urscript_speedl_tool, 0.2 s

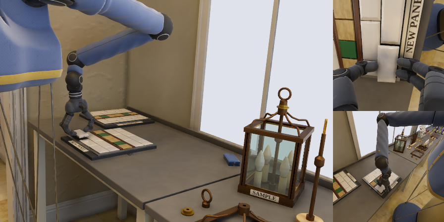R -393 512 1670, 8 99 6, -78 10 -62, 42, tips 0 -36 160, 15 29 160, -15 28 160. Base. Camera 553, 1 22 98, 100 -6 0

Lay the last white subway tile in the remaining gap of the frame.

speedl(in_tool([-0.001, 0.008, 0.003, 0.03, -0.11, 0.01]), a=5)
rq_move(210)
set_thumb([0.000, 0.000, 0.005])
set_index([0.000, -0.003, -0.005])
set_middle([0.000, -0.003, -0.005])
set_base([0.000, 0.000, 0.00])
